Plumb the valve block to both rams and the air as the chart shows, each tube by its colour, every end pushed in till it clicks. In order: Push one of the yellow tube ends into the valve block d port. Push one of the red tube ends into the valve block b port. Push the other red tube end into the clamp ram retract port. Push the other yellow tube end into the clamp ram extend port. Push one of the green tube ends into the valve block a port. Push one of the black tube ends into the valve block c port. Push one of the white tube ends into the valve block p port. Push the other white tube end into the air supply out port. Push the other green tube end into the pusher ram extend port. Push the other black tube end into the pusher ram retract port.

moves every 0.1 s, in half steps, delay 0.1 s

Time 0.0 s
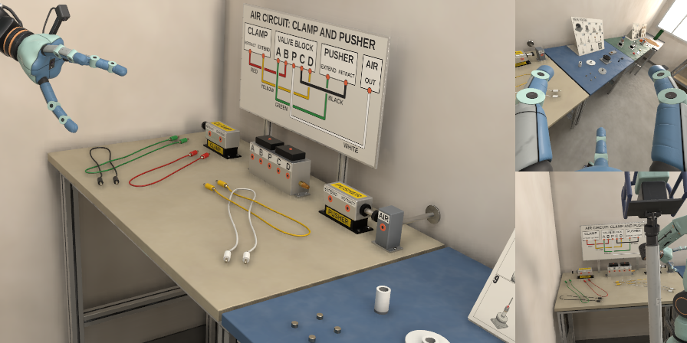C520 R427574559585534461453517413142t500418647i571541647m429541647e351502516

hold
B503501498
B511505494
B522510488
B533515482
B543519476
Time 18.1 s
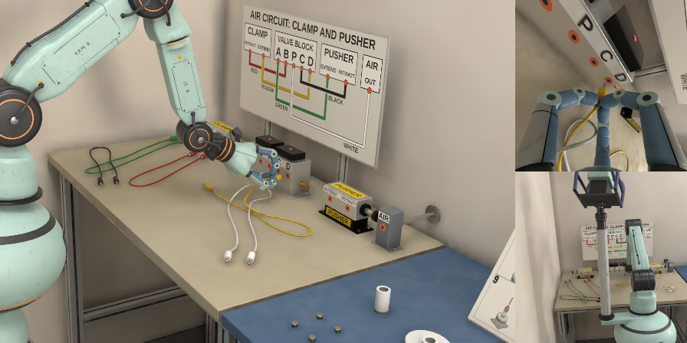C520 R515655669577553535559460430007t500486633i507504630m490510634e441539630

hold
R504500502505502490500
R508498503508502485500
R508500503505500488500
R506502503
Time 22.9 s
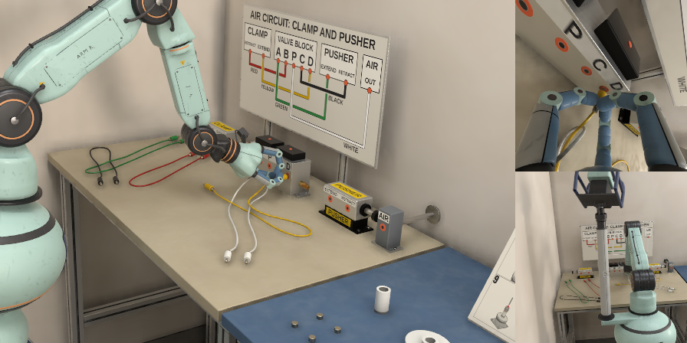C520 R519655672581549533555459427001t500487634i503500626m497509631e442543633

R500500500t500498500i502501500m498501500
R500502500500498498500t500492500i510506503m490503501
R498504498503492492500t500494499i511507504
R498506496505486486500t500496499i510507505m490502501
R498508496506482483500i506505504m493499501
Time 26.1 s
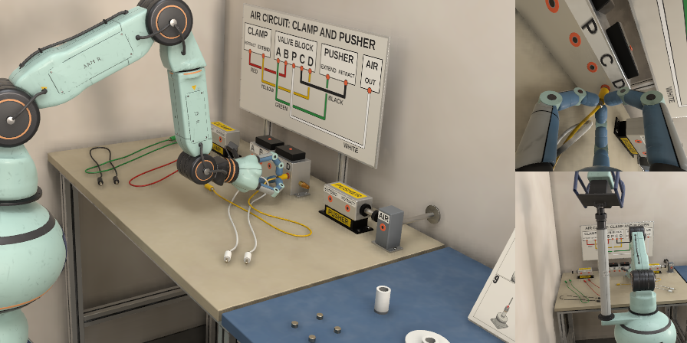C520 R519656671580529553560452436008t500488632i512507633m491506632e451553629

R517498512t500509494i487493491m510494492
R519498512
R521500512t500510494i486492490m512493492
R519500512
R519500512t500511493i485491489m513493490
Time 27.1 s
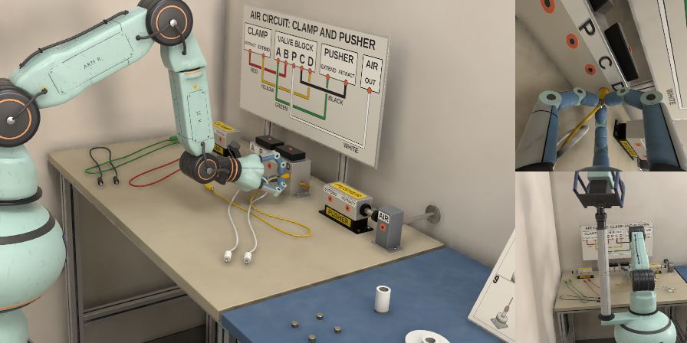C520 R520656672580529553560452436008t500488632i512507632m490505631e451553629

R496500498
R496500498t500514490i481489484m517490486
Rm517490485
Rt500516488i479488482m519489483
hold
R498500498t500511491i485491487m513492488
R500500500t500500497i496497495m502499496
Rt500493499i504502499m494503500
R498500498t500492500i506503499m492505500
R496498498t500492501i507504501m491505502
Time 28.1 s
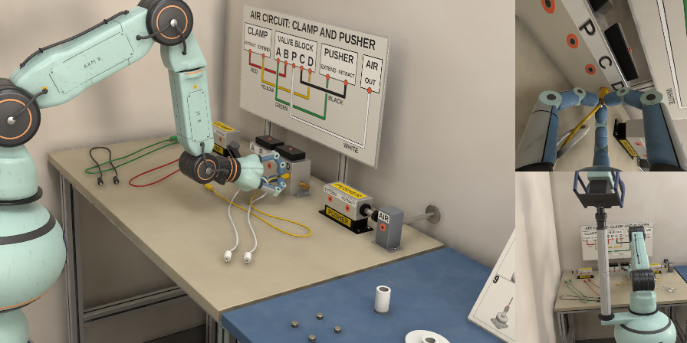C520 R520656672580529553560452436009t500487632i511507632m490506631e451553629

R494494497498500502500t500497501i504502501m496502501
R490486495495500506500
R489478493493500509500t500501500
R485468490490500517500
R479460492486500521500t500498500i502501500m498501500
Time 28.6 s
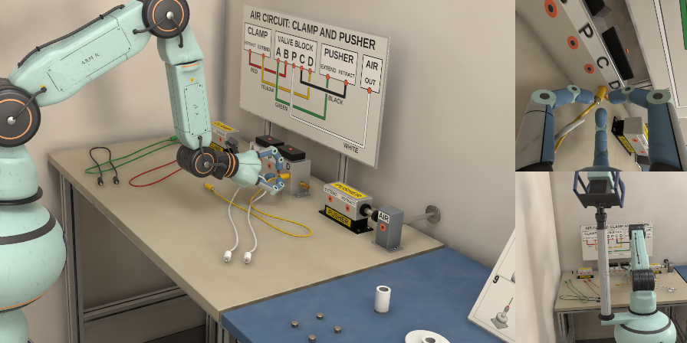C520 R518654671579533552562453437024t500480633i517510632m483510633e449548628

R457458504482500514500
R437462522481498508500
R427470547477496506500
R423480564475494507500
R424488574477492510500
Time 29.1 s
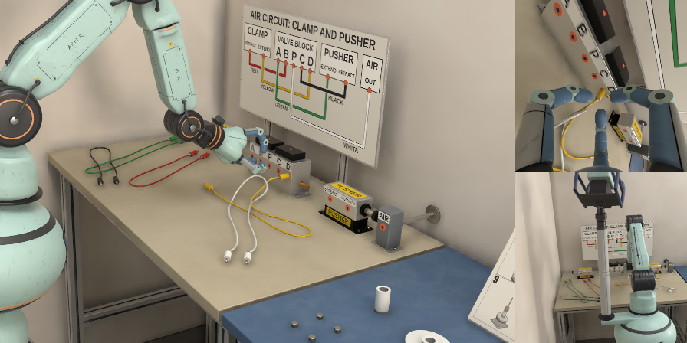C520 R505644674573550546568450446027t500478633i519511632m481511633e433531627

R425494581479490512500
R429498583483488512500
R433500583487486513500
R433504583488486517500
R435508584490486519500
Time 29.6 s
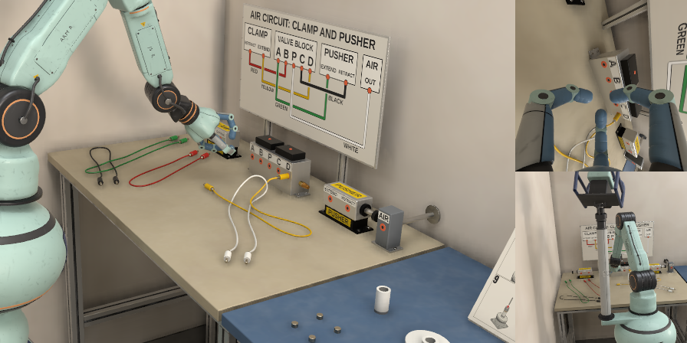C520 R484643695564565542577448463028t500478633i519511632m481511633e420525635

R436512588494486519500
R441516586496486520500
R447520587498484520500
R451526587500484520500
R463538581502488518500
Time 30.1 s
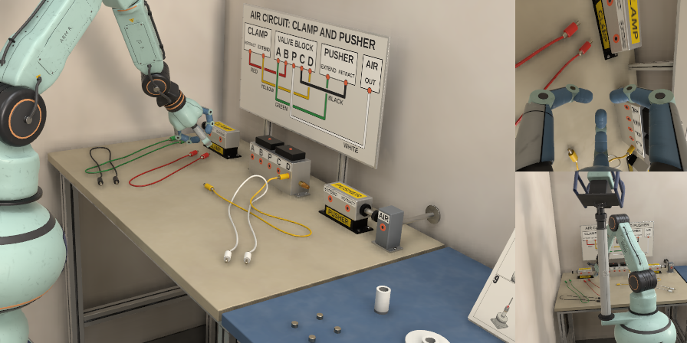C520 R468646716548576544588459475028t500478633i519511632m481511633e415528643

R481544566503492514500
R494528538501494508500
R499508512
R502498500
hold
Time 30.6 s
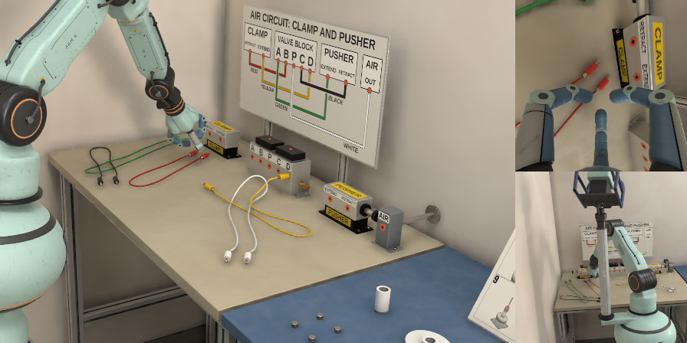C520 R461655732534581548594470483028t500478633i519511632m481511633e416536651

hold
hold
R510512505
R519524510
R525530513500498500500
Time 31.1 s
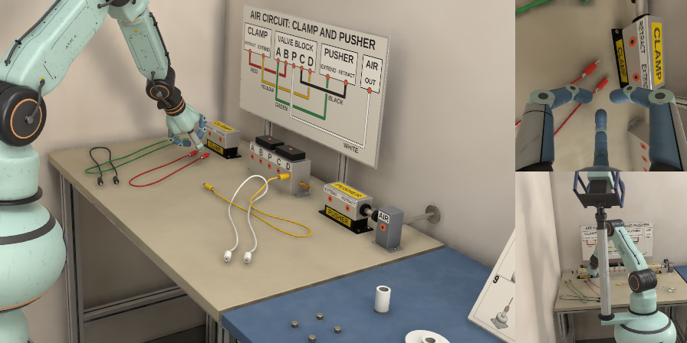C520 R461656732534581548594470483028t500478633i519511632m481511633e417537652

R525530515
R517530512
R507526509
R503520506
R501514506
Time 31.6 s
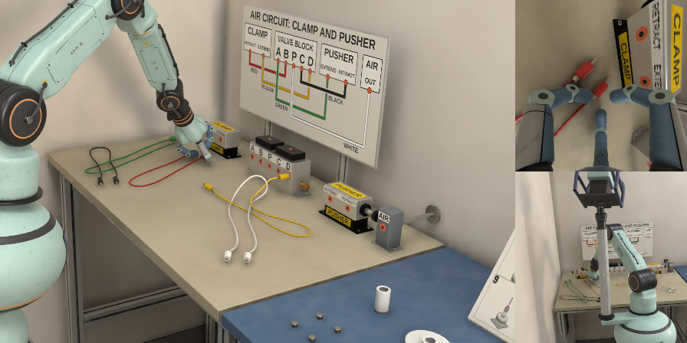C520 R466664735533581548594471484028t500478633i519511632m481511633e421545656

R503508510
R503504514
R503502510
hold
R500502502
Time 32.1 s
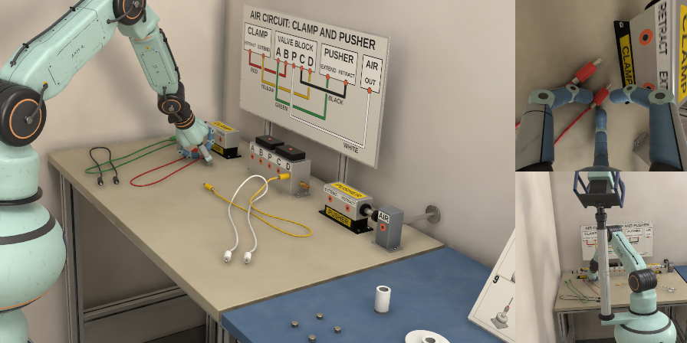C520 R467666738533581549594471484028t500478633i519511632m481511633e421547657

hold
hold
R500500502t500506500i496498500m504498500
hold
R500502500i496498500m504498500
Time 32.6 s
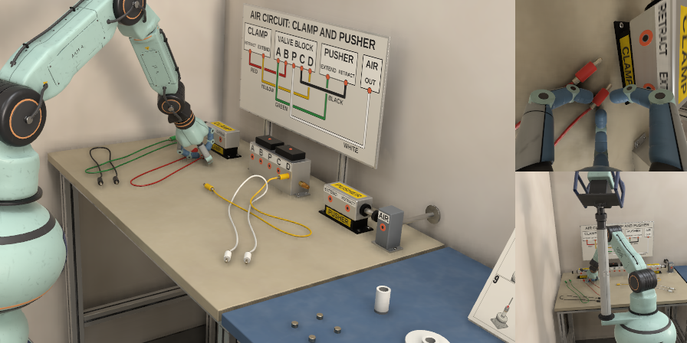C520 R467666738533581549594471484026t500479633i519511632m481510633e421547657

R500504500t500504500i496498500m504498500
R500506500t500503500i496498500m504498500
R500508500t500504500i496498500m504497500
R500510500t500499500i496498500m500499500
R502510500t500499500i499500500m500499500
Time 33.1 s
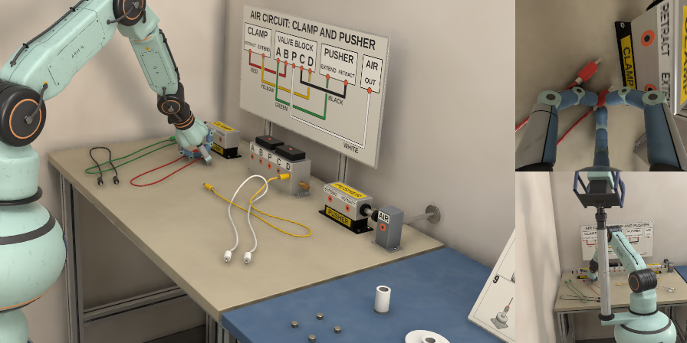C520 R466667738533581549594471484013t500486633i513507633m487508633e421548658

R502512500t500502498i496498498m504497497
Rt500504498i495497497m505496497
hold
Rt500504498i494497497m505496496
Rt500505497i494497497m506495496
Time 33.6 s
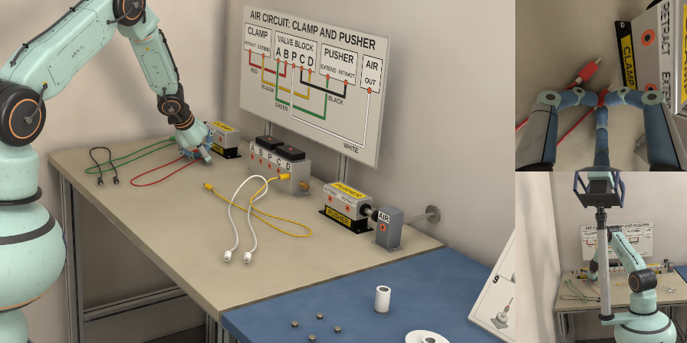C520 R466667738534581549594471483012t500486632i512507631m488509633e421548658

R502506502
R502502502i494497497m507494495
R502494502t500506496i494497497m508493494
R502484502
R500474502t500506497i497498499m507494495
